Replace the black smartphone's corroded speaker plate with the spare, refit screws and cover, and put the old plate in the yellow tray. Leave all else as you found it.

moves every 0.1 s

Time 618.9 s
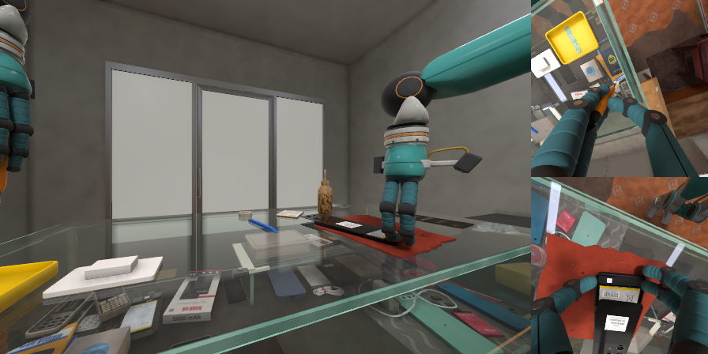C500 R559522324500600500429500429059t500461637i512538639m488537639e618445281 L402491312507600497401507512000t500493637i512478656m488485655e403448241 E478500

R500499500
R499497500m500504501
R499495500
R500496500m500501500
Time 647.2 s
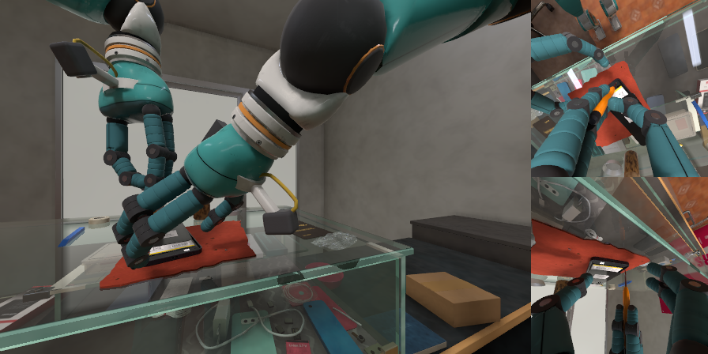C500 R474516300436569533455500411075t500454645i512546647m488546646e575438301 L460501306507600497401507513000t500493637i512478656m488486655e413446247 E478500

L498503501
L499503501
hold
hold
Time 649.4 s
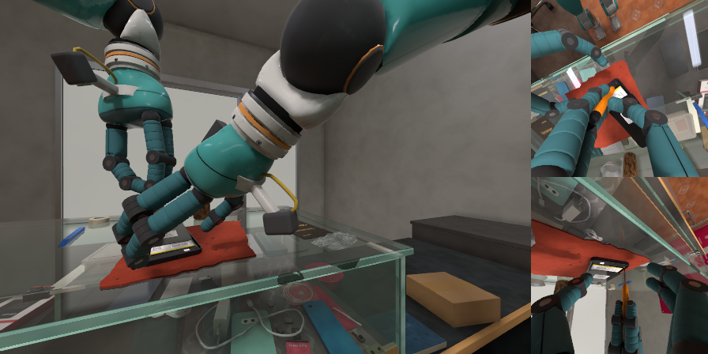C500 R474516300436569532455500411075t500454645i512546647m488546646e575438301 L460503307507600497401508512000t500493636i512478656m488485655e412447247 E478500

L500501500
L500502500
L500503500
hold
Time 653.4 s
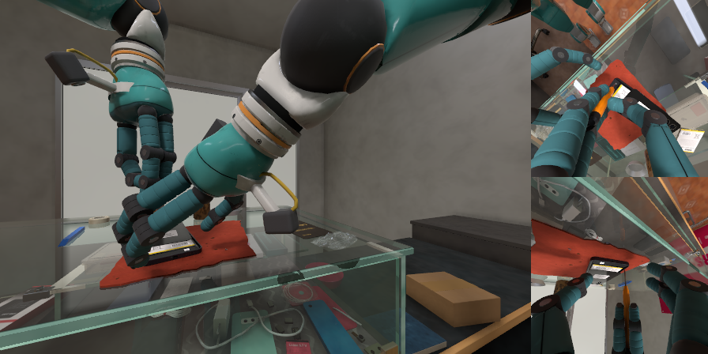C500 R474515300436569532455500411075t500454645i512546647m488546646e575438301 L460502307507600496405507529000t500492636i512477656m488486655e414447248 E478500

L498500497500470500500
L500501499500489500500
hold
hold
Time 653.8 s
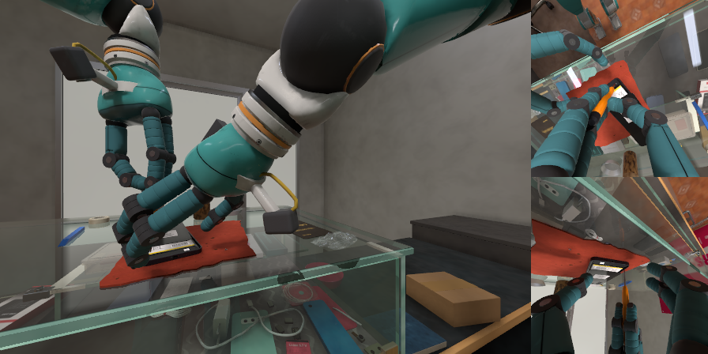C500 R474516300436569532455500411075t500454645i512546647m488546646e575438301 L460502307507600498401508512000t500492636i512477656m488486655e412446247 E478500

hold
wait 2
Rt500505495i500495495m500495495 L499491500
L497483499
Rt500506493i500494493m500494493 L490483498
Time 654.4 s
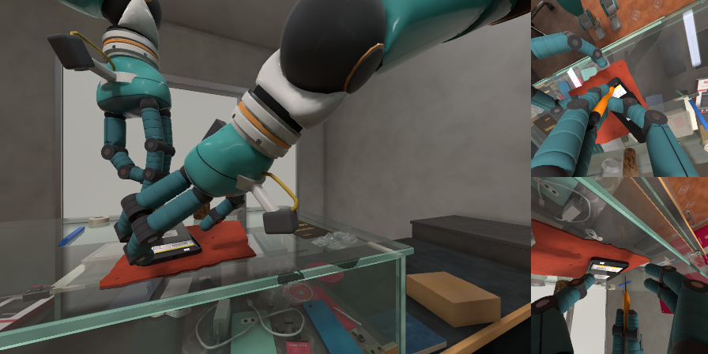C500 R474515300436569533455500411066t500458642i512541643m488541643e575438301 L460498306507600498401508512000t500492636i512477656m488486655e412444246 E478500

R500500500500499499500t500505493i500495493m500495493 L481489497
R500499500500491493500t500508499i500495500m500494500 L471493497
R500498500500483487500t500499501i500499498m500499498e489464480 L466497496
R500496500501482486500t500502499i500499499m500499499 L467498495
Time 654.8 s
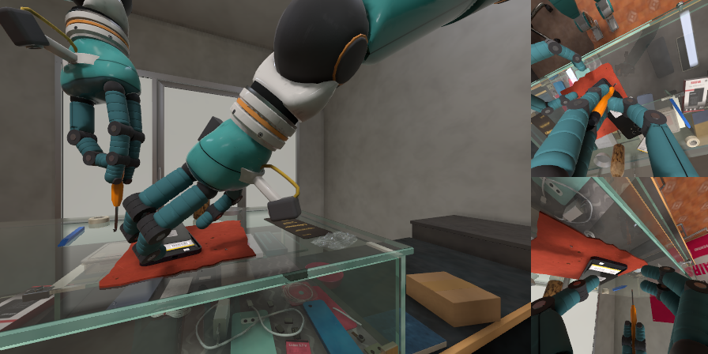C500 R475516299440576525467504406054t500464638i512536639m488536639e573431297 L448495305507600498401508512000t500492636i512477656m488486655e407444241 E478500

R499495500501484487500t500509500i500492497m500492497e480465477 L470499495
R499497501501485488500t500498500i500501499m500501499e484482487 L473499496
R500498502502484487500t500499500i500500499m500500499e491500500 L472499497
R500500502501483486500t500495498i500504500m500504500 L471498497
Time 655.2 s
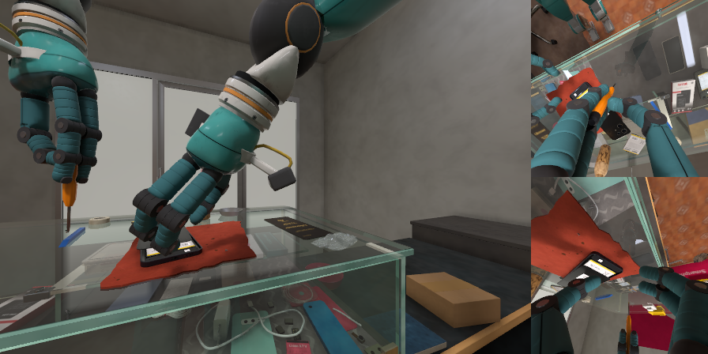C500 R475515300451586514492511401051t500465637i512534637m488534636e567423291 L436494303507600498401508512000t500492636i512477656m488486655e401444236 E478500

R500502501501481485500 L468499496
R499501501501480484500i500502500m500502500 L466497495
R498503502501479483500e478511508 L474498496
R497505502501478482500
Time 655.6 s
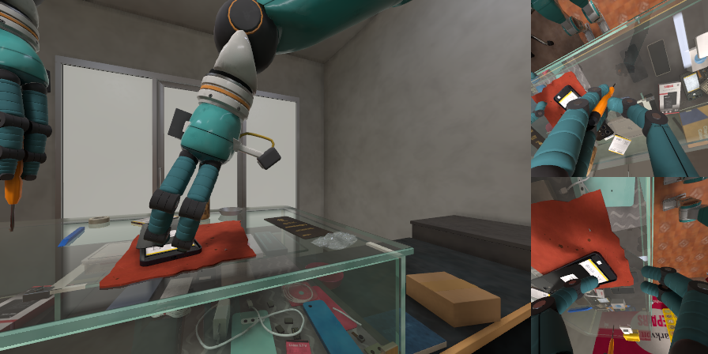C500 R475515301470595503524511403055t500463636i512536637m488536636e561429296 L422494301507600498401508512000t500492636i512477656m488486655e396445232 E478500

R497505503501478483500
R497506504501479483500
R497507503502482486500
R497508502502487489500e476505498
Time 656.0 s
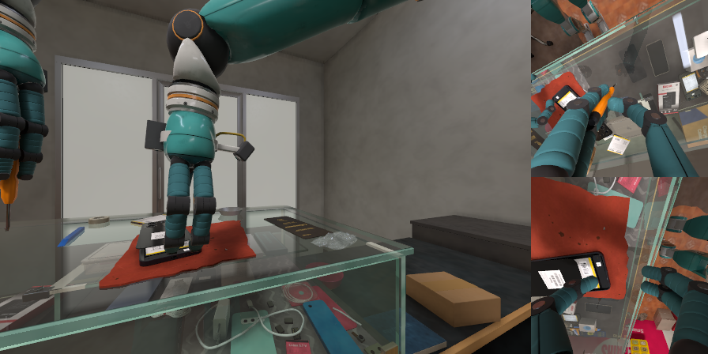C500 R474518302494600499554502416056t500463636i512536636m488536636e549433298 L422494301507600498401507512000t500493636i512477656m488486655e396445231 E478500

R498506501501492493500e484502497
L500500500
hold
hold
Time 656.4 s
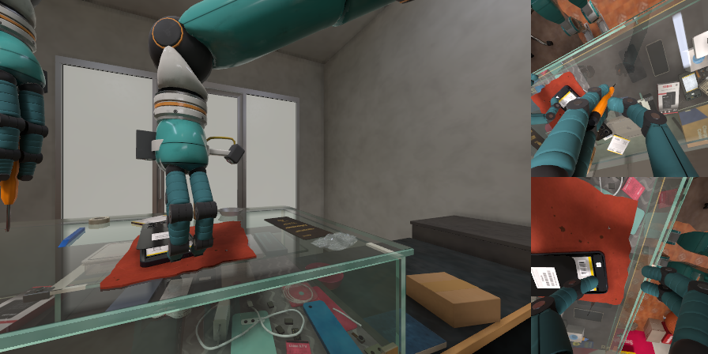C500 R474520302500600500560500420056t500463636i512536636m488536636e544434297 L422494301507600498401507512000t500492636i512477656m488486655e396446232 E478500

hold
hold
R499505501
R499511502
R499511502
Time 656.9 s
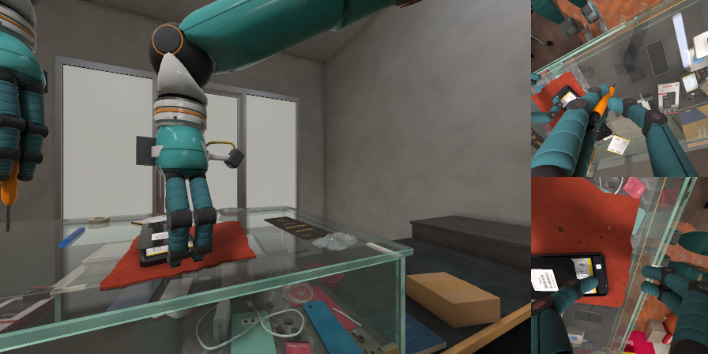C500 R474522302500600500560500420056t500463636i512536636m488536636e544436298 L422494301507600498401507512000t500492636i512477656m488486655e396446232 E478500

R499507501
R500504500
R501504500
R500503500
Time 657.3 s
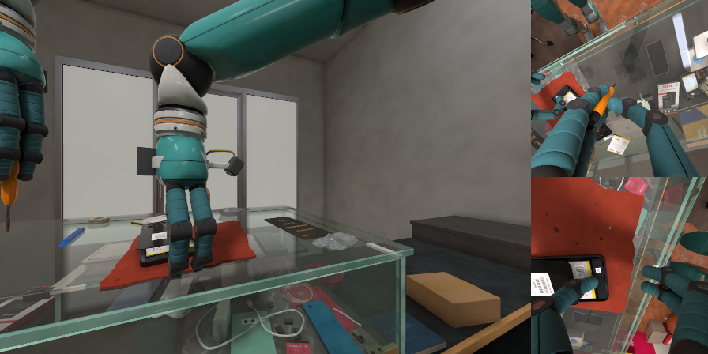C500 R473524303500600500560500420055t500463635i512536636m488536636e543437298 L422494301507600498401507512000t500492636i512477656m488486655e396446232 E478500

Rt500499500
hold
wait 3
R501502499t500498501
hold
